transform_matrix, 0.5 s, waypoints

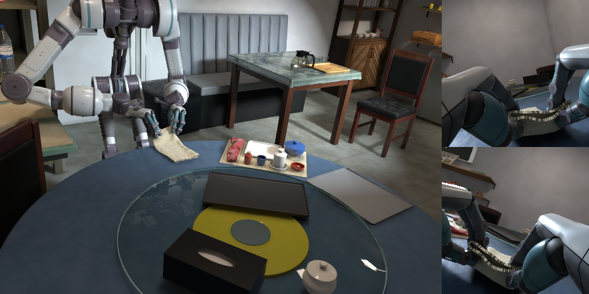R 519 0 57, 56 37 -75, 78 10 62, 0, tips 21 42 155, 29 64 155, 6 62 154. L 511 86 55, 60 -40 -69, -78 -10 -62, 1, tips 22 -49 152, 30 -71 154, 6 -70 153. Base. Camera 2048 -608 794, -76 48 -43, 49 86 9
right matrix: -0.300 0.775 0.556 0.519 0.925 0.095 0.367 0.000 0.232 0.624 -0.746 0.057; gripper: 0.000; thumb: 0.021 0.042 0.155; index: 0.029 0.064 0.155; middle: 0.006 0.062 0.154
left matrix: -0.182 -0.778 0.601 0.511 -0.909 -0.100 -0.404 0.086 0.375 -0.620 -0.689 0.055; gripper: 0.001; thumb: 0.022 -0.049 0.152; index: 0.030 -0.071 0.154; middle: 0.006 -0.070 0.153
base: 0.000 0.000 0.000

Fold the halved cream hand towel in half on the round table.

right matrix: -0.269 0.862 0.429 0.539 0.927 0.111 0.357 0.004 0.260 0.494 -0.830 0.073; thumb: 0.023 0.067 0.147; index: 0.029 0.051 0.150; middle: 0.007 0.056 0.151
left matrix: -0.119 -0.857 0.502 0.529 -0.903 -0.116 -0.413 0.090 0.412 -0.502 -0.760 0.071; gripper: 0.000; thumb: 0.023 -0.061 0.147; index: 0.029 -0.064 0.152; middle: 0.006 -0.068 0.152
